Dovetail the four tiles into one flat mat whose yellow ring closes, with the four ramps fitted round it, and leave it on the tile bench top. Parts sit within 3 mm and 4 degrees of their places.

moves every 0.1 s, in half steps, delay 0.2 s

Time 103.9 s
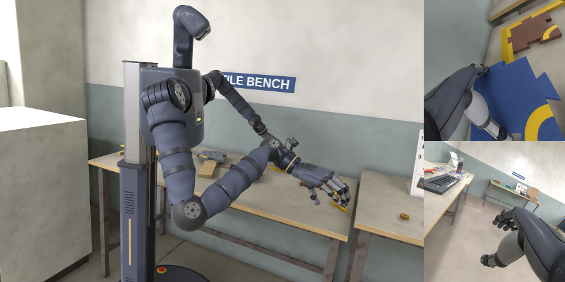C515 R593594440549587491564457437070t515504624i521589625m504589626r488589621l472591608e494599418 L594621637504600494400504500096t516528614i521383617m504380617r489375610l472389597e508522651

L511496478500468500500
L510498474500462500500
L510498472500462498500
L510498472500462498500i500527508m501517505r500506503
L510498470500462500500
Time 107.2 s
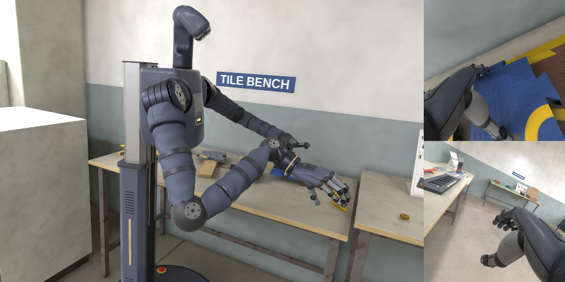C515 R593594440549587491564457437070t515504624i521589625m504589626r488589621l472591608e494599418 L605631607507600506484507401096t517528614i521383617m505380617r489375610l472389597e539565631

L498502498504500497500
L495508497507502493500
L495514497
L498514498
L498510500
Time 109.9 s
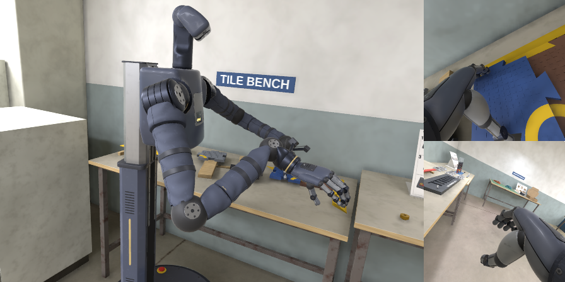C515 R593594440549587491564457437070t515504624i521589625m504589626r488589621l472591608e494599418 L605636606504600503484504401096t517529614i521383617m505380617r489376610l472389597e539567630

L498500502498496500500t500504497i500498498m500498497r500497497l500496496
L496500503500496500500t500505494i500493494m500493494r500496496l499492493
L496500501500496500500t499504495i500489491m499492492r499496496l498491491
Li500492494m499494495l498493493
Lm499498498r499499499l498493492
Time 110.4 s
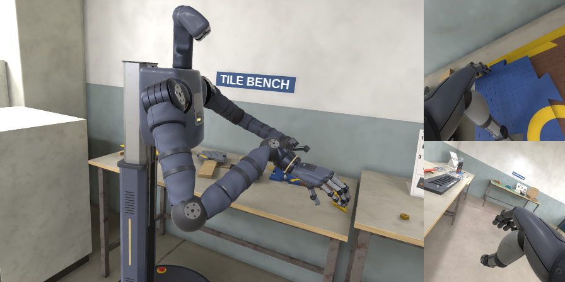C515 R593594440549587491564457437070t515504624i521589625m504589626r488589621l472591608e494599418 L604636607504600503486503401096t517535609i521376612m505373612r489371606l471384593e539567630

hold
Lt499500500
hold
L502496498
L510488488496500501500
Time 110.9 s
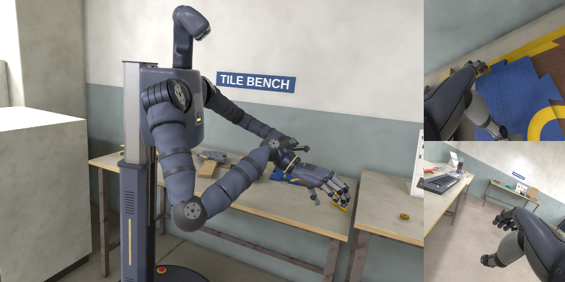C515 R593594440549587491564457437070t515504624i521589625m504589626r488589621l472591608e494599418 L604636607504600502487503401096t516536607i521370607m504369608r488369604l469375583e539567630

L520478475490500500500e515490494
L534478460484500500500
L545482453480500501500
L540488457482500501500
L530494469486500500500
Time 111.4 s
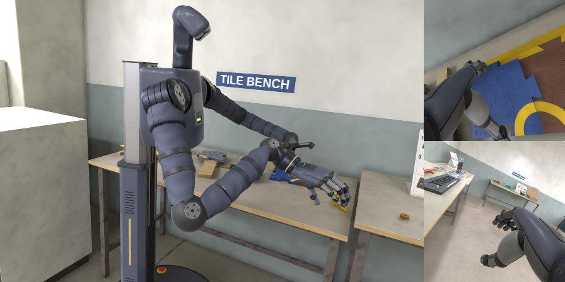C515 R593594440549587491564457437070t515504624i521589625m504589626r488589621l472591608e494599418 L609632600504600494487494401096t515536607i521370607m504369608r488369604l469375583e542566628

L516500483
L503506495
L500510500
L500510500
L498512500
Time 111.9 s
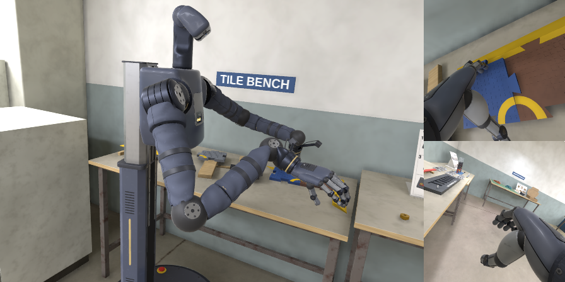C515 R593594440549587491564457437070t515504624i521589625m504589626r488589621l472591608e494599418 L615632594503599486487486402096t515536607i521370607m504369608r488369604l469375583e546568623

L498514500
L500512500
L500508500
hold
hold
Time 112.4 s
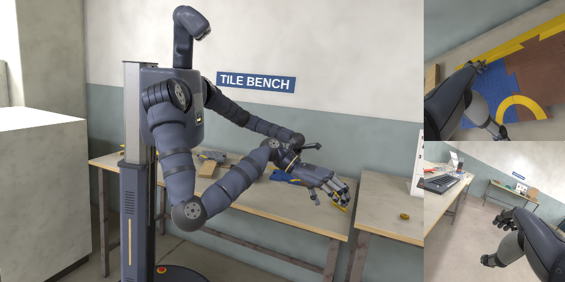C515 R593594440549587491564457437070t515504624i521589625m504589626r488589621l472591608e494599418 L615635594503599486487486402096t515536607i521370607m504369608r488369604l469375583e546569623

L500504502
hold
R500500502t500496500i500504500m500504500r500504500l500503499 L500498500m500501501
R506502511497496494500t500488500i500513500m500513500r500511500l500509496 L500478498
R512506524497492490500t500484499i500516499m500516500r500514500l500512494 L499454496502504498500
R518510538494486485500l500510495 L500444488509514495500
R523512547493482479500r500507500l500504498 L503450477517522491500
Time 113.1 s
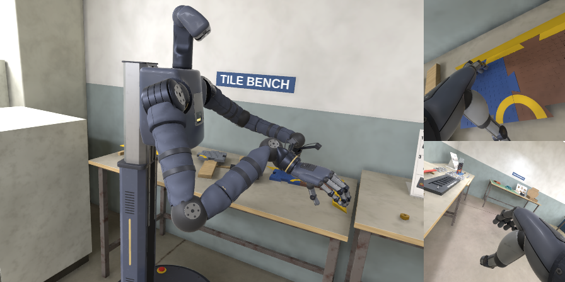C515 R594594441551586491564456438081t515499625i521595626m504594626r488594622l472595607e493600419 L615633594503599486487487402096t515536607i521370607m504370608r488369604l469375583e546569623

R526516553494480475500l500501499 L506460473521526491500
R529516554494480473500e490510512 L506468473523528488500
R528516552494482475500e496508511 L504472473522530486500
R523514547497484478500l500501500 L504472473522530484500
R515510534498488484500 L504472473520528485500e506488501
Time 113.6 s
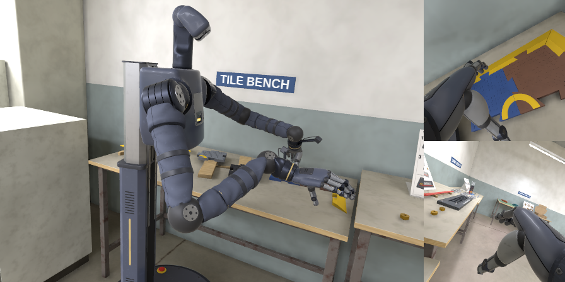C515 R601597454567574495563440451096t515488623i521606624m504606626r487607622l472603602e491602422 L616621589510600500467503406096t515536607i521370607m504370609r488369604l469375583e547566623

R512506523498490488500 L504472473518528483500
R506504511 L504470475517528481500
L504472475517528481500
L504472475515530479500
L502472475515530477500
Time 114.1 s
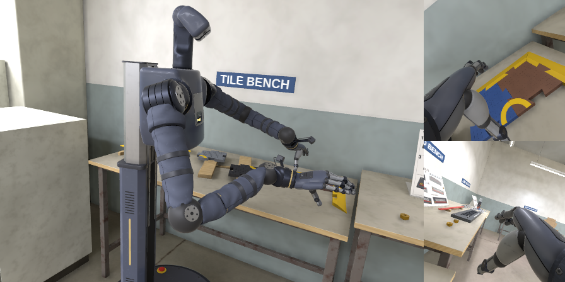C515 R606600462576564501559430459096t515488623i521606624m504606626r487607622l472604602e491604425 L617613582527595513446526420096t515536607i521370607m504370609r488369604l469375583e548563624

L502472475513528478500
L503474477513528478500
L503474477510530476500
L503472477509530476500
L503472479509528476500
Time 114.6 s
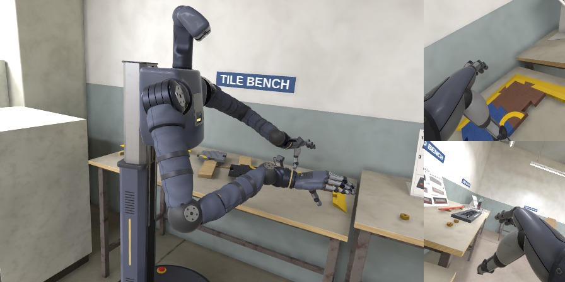C515 R606600462576564501559430459096t515488623i521606624m504606626r487607622l472604602e491604424 L619605576549586515434548442096t515536607i521370607m504370609r488369604l469375583e546562626

L505474479506528475500e488486516
L505476479504528475500
L503478481503524477500
L500484488502518484500
L501488492500514490500
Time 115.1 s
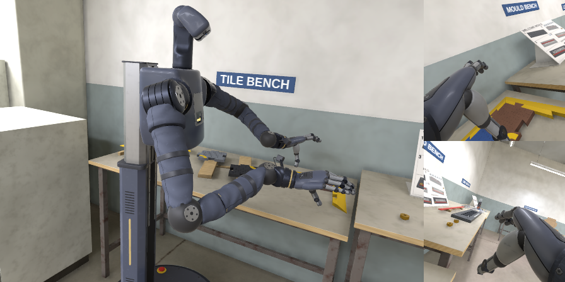C515 R606599462576564501559430459096t515488623i521606624m504606626r487607622l472604602e491604424 L621597569570571504435566463096t515536607i521370607m504370609r488369604l469375583e543559631

L501494494
L500498498500502498500
L500500500
hold
hold
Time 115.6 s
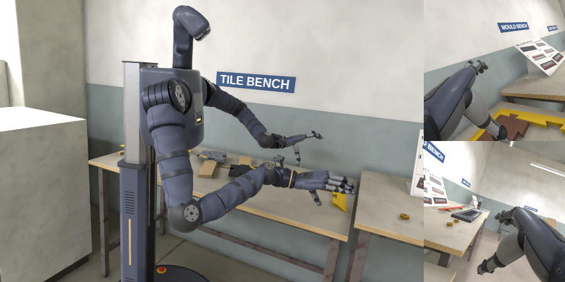C515 R606600462576564501559430459096t515488623i521606624m504606626r487607622l472604602e491604424 L621594567576565497437572470096t515536607i521370607m504370609r488369604l469375583e541558633

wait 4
B500500505
B500500519
R500498502 B500500537
R501498504 L499500504 B500500547
B500500544
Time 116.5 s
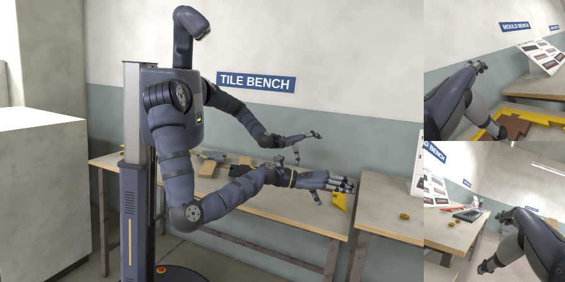C515 R607600465576564502560430460096t515488623i521606624m504606626r487607622l472604602e493604425 L620595570576565499438572469096t515536607i521370607m504370609r488369604l469375583e539558634

B500500529
B497500511
R499502494 L501498494 B487500500
B471500498
B457500499
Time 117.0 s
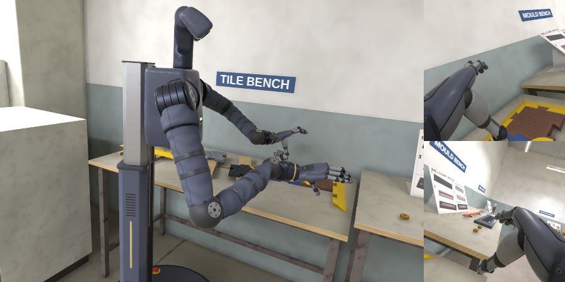C515 R613599484576565512564430468096t515488623i521606624m504606626r487607622l472604602e504604430 L612595590576565508442572461096t515536607i521370607m504370609r488369604l469375583e523558643

B450500500
B452500500
B462500500
B477500499
L510506498 B492500501
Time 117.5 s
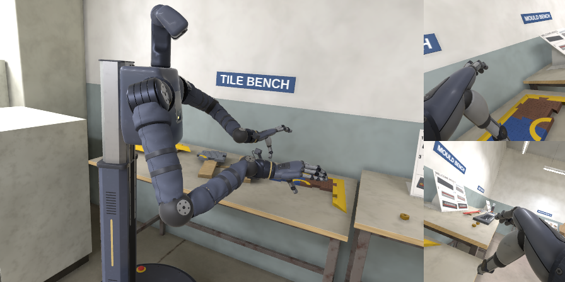C515 R590599484576564511564430468096t515488623i521606624m504606626r487607622l472604602e482604431 L591594590576565508443572462096t515536607i521370607m504370609r488369604l469375583e503558644

B499500507
B501500516
B500500525
R496496503 L494498503 B500500534
B500500543
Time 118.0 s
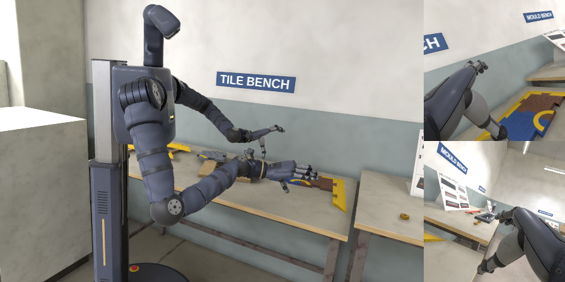C515 R586600486575565512565431468096t515488623i521606624m504606626r487607622l472604602e478604432 L585595592575565509443572461096t515536607i521370607m504370609r488369604l469375583e494558646

L500500502 B500500551
R502500502 L500500502 B500500557
B500500563
R498498502 B500500569
R498500502 L498500500 B500500574
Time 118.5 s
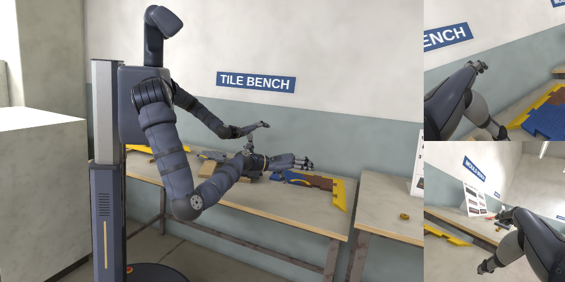C515 R590600513572564525569430480096t515488623i521606624m504606626r487607622l472604602e492604440 L570595617573565522450572452096t515536607i521370607m504370609r488369604l469375583e473558654

B500500577
B500500580
L500500500 B500500582
B500500583
B500500583
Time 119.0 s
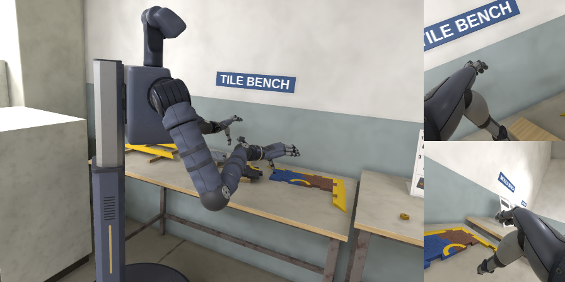C515 R586599556562564544572430500096t515488623i521606624m504606626r487607622l472604602e513604459 L539595651564565541465572440096t515536607i521370607m504370609r488369604l469375583e435558659

B500500582
B500500580
B500500577
B500500573
B500500567
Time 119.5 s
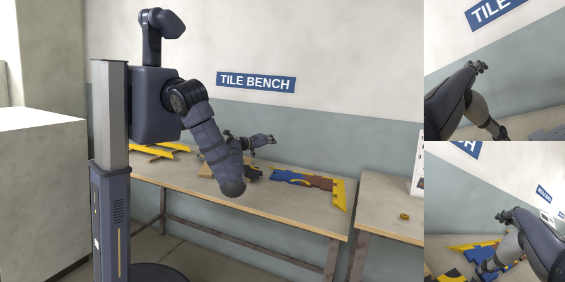C515 R568599599546564561569430522096t515488623i521606624m504606626r487607622l472604602e528604485 L495595676549565558485572432096t515536607i521370607m504370609r488369604l469375583e393558652

B500500561
B500500555
R502500498 B500500548
B500500540
L502500500 B500500531
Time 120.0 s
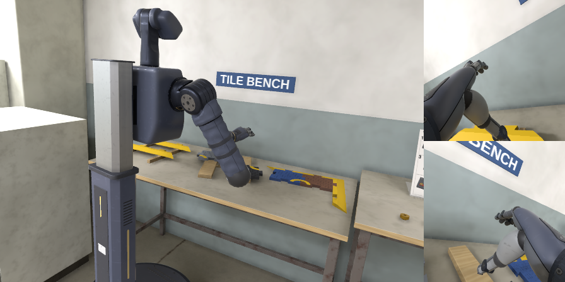C515 R546599629530564570561430538096t515488623i521606624m504606626r487607622l472604602e534604509 L456595685533565569502572431096t515536607i521370607m504370609r488369604l469375583e363558638

B500500523
L504498499 B500500514
R504500497 L504498499
hold
hold
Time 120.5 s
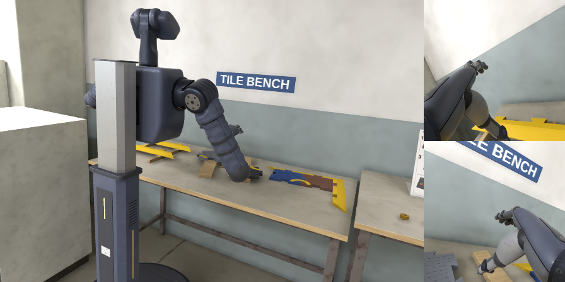C515 R533599640522564573557430544096t515488623i521606624m504606626r487607622l472604602e535604519 L438595686525565572510572431096t515536607i521370607m504370609r488369604l469375583e351558629

hold
hold
hold
hold
hold
hold
